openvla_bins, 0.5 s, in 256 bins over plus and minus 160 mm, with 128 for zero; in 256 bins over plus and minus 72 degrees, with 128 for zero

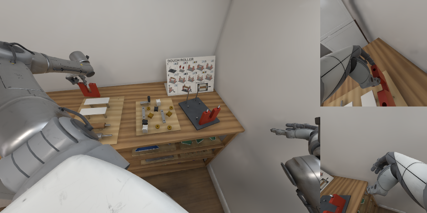R 467 85 443, -11 -3 99, 99 -10 11, 50, tips 13 18 134, 25 84 135, 6 84 136, -11 84 132. L -571 -166 844, -1 54 84, 100 -2 3, 24, tips 14 -21 134, 20 -75 136, 7 -48 68, -11 -45 61. Base. Head 36 47. Camera 691, 0 -68 -73

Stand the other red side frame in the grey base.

128 128 128 128 128 128 122 128 128 128 128 128 128 128 128 128 128 128 128 207 102 99 128 148 150 22 129 128 128 128 128 128 128 128 128 128 128 128 128 128 128 128 128
